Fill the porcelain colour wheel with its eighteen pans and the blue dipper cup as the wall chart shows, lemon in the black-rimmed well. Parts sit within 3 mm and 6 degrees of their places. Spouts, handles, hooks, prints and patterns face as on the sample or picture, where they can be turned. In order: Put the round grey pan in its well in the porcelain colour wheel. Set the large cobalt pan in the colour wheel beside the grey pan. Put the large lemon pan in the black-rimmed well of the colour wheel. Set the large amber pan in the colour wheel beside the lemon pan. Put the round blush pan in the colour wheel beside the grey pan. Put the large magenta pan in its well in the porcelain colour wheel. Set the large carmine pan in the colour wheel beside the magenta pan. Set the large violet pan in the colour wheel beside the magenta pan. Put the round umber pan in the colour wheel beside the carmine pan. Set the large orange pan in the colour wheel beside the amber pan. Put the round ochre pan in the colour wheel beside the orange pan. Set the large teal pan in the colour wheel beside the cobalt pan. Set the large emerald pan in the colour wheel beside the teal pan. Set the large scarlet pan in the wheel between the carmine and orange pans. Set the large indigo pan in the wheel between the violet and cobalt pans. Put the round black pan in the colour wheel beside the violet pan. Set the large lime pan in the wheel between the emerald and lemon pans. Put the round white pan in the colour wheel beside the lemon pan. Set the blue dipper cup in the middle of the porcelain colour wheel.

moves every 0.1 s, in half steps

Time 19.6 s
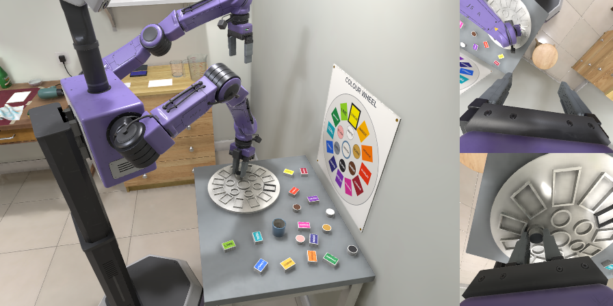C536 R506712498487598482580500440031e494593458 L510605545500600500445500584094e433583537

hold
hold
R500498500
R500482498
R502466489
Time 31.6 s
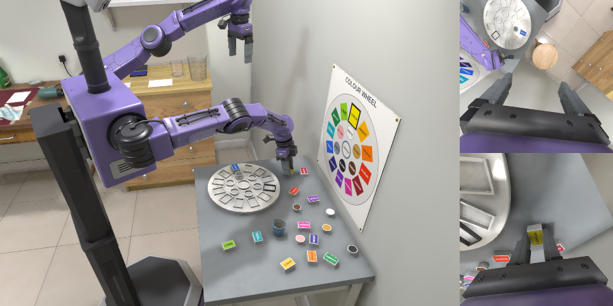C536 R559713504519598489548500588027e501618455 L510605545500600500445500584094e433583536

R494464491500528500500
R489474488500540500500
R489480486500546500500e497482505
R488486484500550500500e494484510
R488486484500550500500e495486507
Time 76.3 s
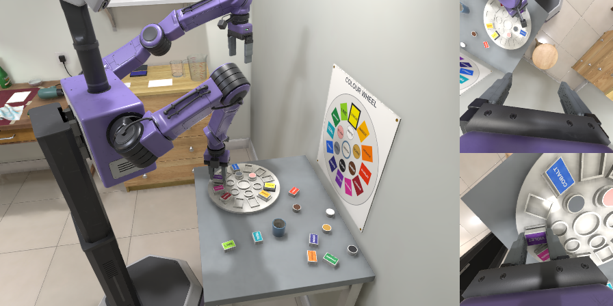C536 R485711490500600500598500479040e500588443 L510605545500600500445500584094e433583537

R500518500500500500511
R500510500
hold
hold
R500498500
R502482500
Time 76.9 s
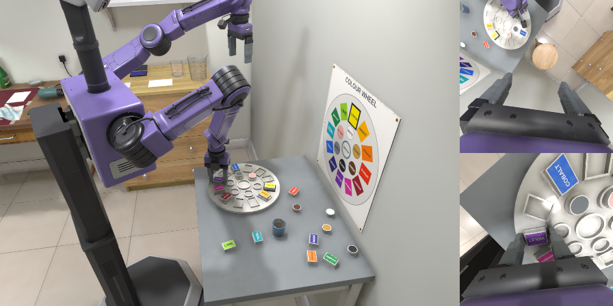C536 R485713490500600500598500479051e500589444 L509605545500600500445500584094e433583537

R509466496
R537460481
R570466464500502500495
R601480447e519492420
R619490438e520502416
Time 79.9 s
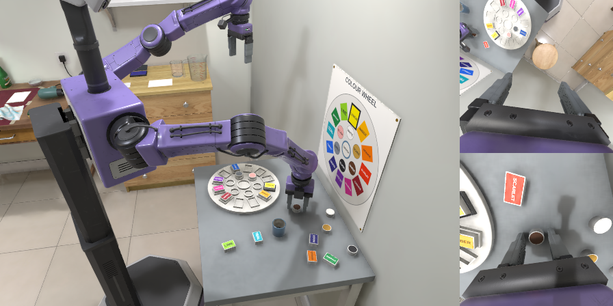C536 R559716452500600500597500475046e510607411 L510605545500600500445500584094e433583536

hold
R500500500500500500480
hold
hold
hold
R500496500
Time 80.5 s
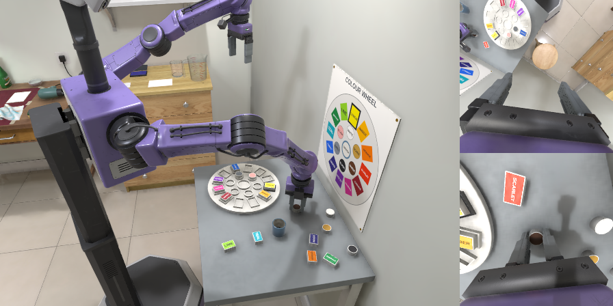C536 R559717452500600500597500475029e510607411 L509605545500600500445500584094e433583536

R498482500500500500497
R494464501
R474444510
R449434520
R419442531
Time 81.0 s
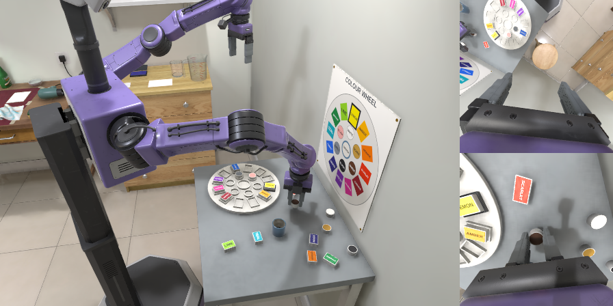C536 R556710453500600500597500475029e508601409 L510605545500600500445500584094e433583536

R398460537
R384480542
R377492546e485452516
R375498546
R373498547
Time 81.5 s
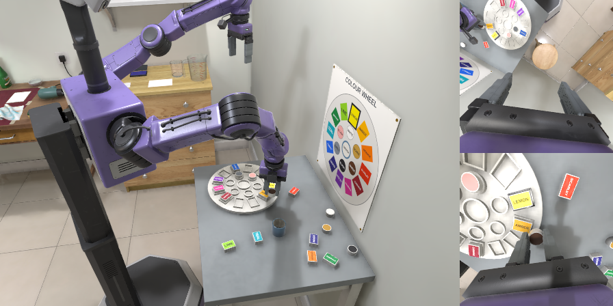C536 R534704462500600500597500475029e505591409 L510605545500600500445500584094e433583536

R373498547
R373500547
R377504546
R384508542
R411516532
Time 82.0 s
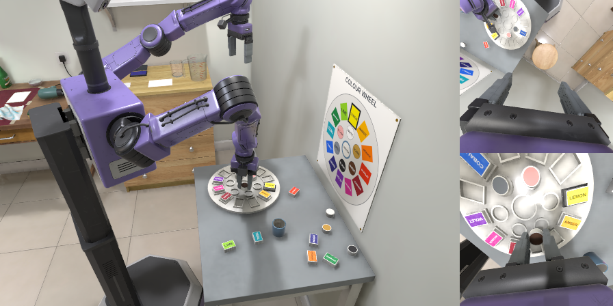C536 R509705471500600500597500475029e503585418 L509605545500600500445500584094e433583537

R439520522
R470518511
hold
hold
hold
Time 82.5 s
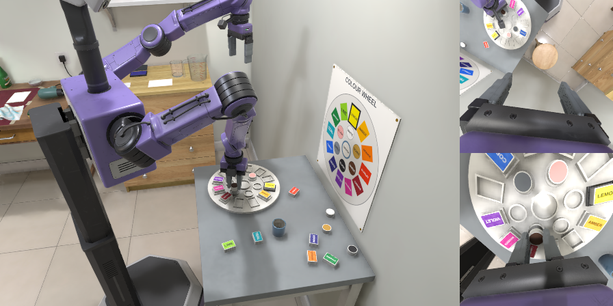C536 R501708474500600500597500475029e503586424 L510605545500600500445500584094e433583537

hold
hold
R500506500
R500514500
R500522500e502510520
R500526500e503512522
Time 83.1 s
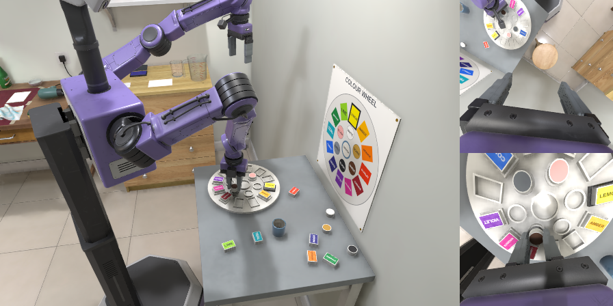C536 R501709474500600500597500475029e504587425 L509605545500600500445500584094e433583537

R500524500e502510520
R498518500500500498511e503510512
Re501506506
hold
R500502500
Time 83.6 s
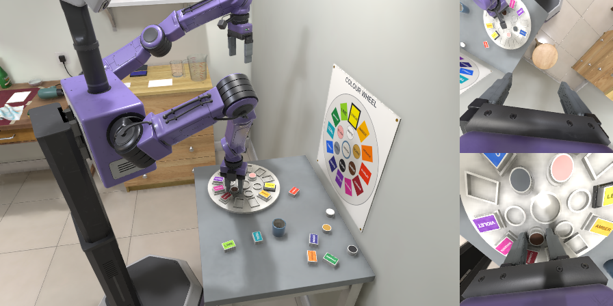C536 R501713474501600500597499475040e504588427 L509605545500600500445500584094e433584536

R500498500
R500482500
R500460500
R501440496
R510430488500500502497
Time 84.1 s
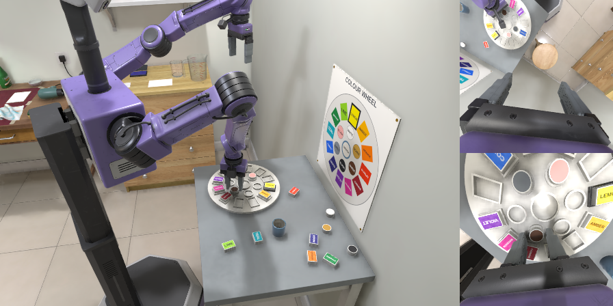C536 R501710474501600500597499475040e503585425 L510605545500600500445500584094e433584536

R532444458500498502500
R558466428500496502500e489482414
R578488400500494500500
R590498388
R595500382498494500500
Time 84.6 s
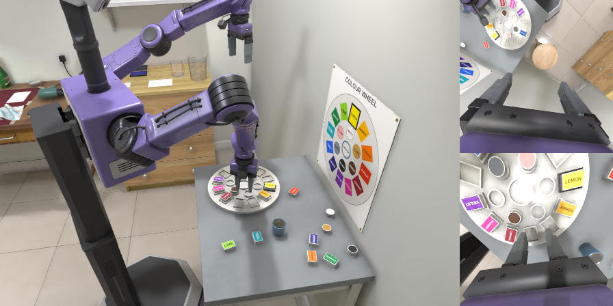C536 R512701460500600501597500477037e500582407 L510605545500600500445500584094e433583537

R594500380498494500500
R594500380498494500500
R594500380
R596500380500494498500e481522433
R598500380
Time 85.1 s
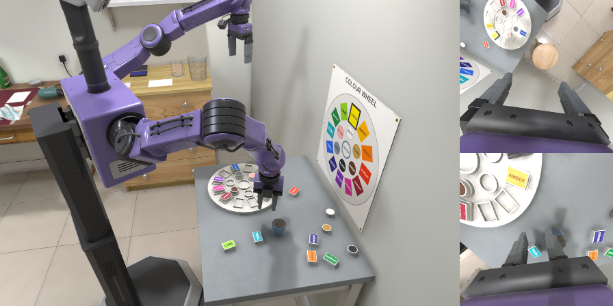C536 R531701437499600501598501481037e497586388 L509605545500600500445500584094e433583537

R598500380498494498500
R598500380498494498500
R596500380498494498500
R594504380498494498500
R586524390
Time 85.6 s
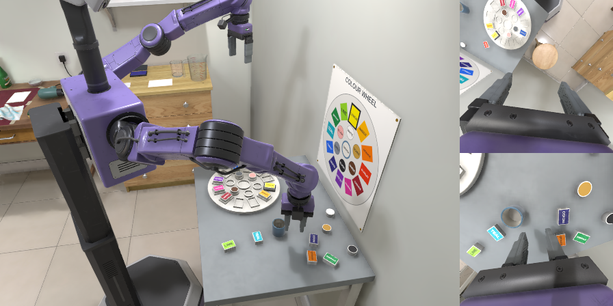C536 R551701413500600501599500485037e494593379 L509605545500600500445500584094e432583537

R573546406498496500500
R553560433500496500500
R535558455
R519542477500498498500
hold
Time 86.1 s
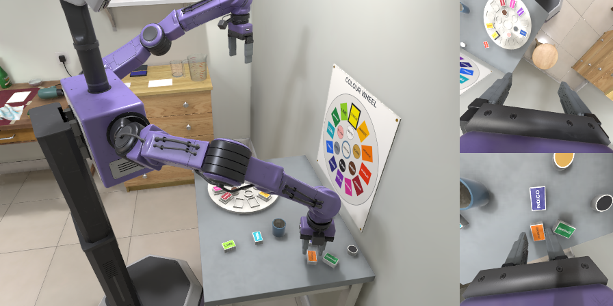C536 R561711399499600501599501488037e498604379 L510605545500600500445500584094e432583537

hold
R500500500
hold
hold
R500514500
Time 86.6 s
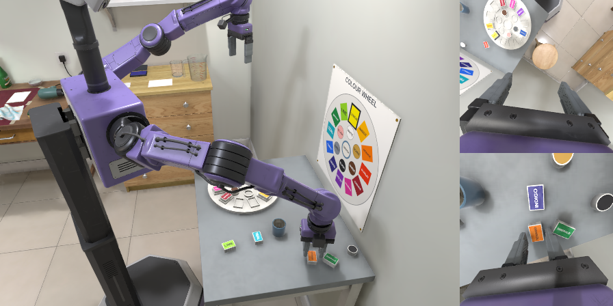C536 R562712399500600500599500488037e498605380 L509605545500600500445500584094e432583537

R498526500
R498530500
R500526500
hold
hold
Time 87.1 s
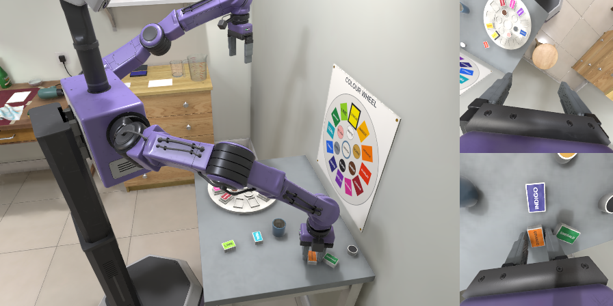C536 R562717399500600500599500488037e500607381 L510605545500600500445500584094e432583537

hold
R498500500500500500487
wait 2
R500500500
R500498500
R500482500
